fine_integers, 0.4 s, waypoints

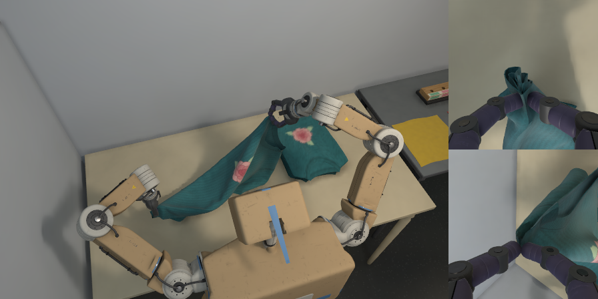R 484 -180 426, 59 30 -74, -78 0 -62, 0, tips 0 -10 144, 0 5 143. L 387 318 163, 12 0 -99, 99 0 12, 1, tips 0 12 144, 0 -6 144. Base. Camera -332 218 1409, 59 -15 -80, -28 -96 -3
48420,-18006,42645,-18145,16276,-3340,0,0,-1029,14388,0,544,14290,38688,31796,16335,21602,21602,1222,115,0,1170,14405,0,-605,14350,0,0,0

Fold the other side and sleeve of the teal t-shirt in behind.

48636,-17957,40398,-18386,16663,-2855,0,0,1316,13042,0,-2518,12185,34359,30826,11746,22168,22087,178,0,0,-1272,13012,0,2655,12083,-3,20,1
